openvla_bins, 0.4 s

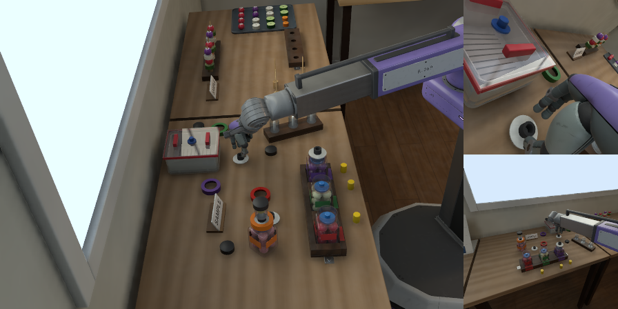R 26 -17 1630, 9 77 64, -40 -55 73, 36, tips 15 22 122, 23 73 123, 6 73 123, -9 32 78, -18 32 70. Base. Camera 1071, -9 -77 -64

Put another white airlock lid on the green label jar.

129 128 127 128 128 128 99 128 128 128 128 128 128 128 128 128 128 128 128 128 128 128 128 128 128
